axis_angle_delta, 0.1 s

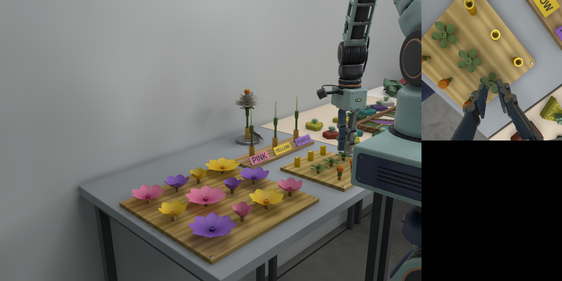R 356 -262 48, -1 0 -100, 90 -44 -1, 23. Base. Camera -254 817 475, 71 -62 -32, -67 -75 -4

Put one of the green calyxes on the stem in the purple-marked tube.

position: 0.0 0.0 -0.9
base: 0.0 0.0 0.0
